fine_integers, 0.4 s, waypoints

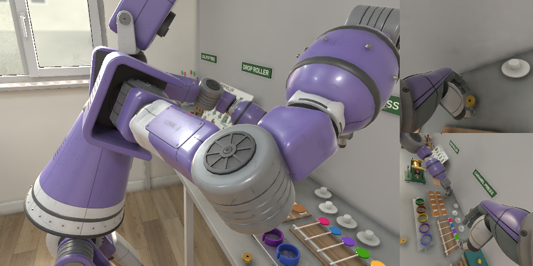R 422 -349 394, 0 0 -100, 76 64 0, 37, tips 15 21 124, 23 73 125, 6 73 125, -10 40 66. L 661 89 30, 0 0 -100, -91 -41 0, 41, tips 15 -19 124, 24 -75 126, 7 -75 125, -10 -40 66. Base. Camera -26 -740 592, 32 88 -35, 94 -34 1
42196,-34885,39361,13215,28432,-32,3717,1456,2091,12432,2347,7317,12528,585,7300,12481,-982,4034,6598,66114,8886,2989,26364,-17067,-14,4140,1510,-1873,12416,2406,-7535,12574,666,-7490,12537,-999,-4041,6574,0,0,0

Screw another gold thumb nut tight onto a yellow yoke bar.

42187,-34877,39375,13211,28431,-26,3747,1471,2119,12426,2342,7252,12524,583,7351,12491,-980,4022,6584,66115,8875,1818,26374,-17078,22,4168,1523,-1849,12418,2403,-7540,12571,670,-7495,12533,-1046,-4025,6529,7,6,1
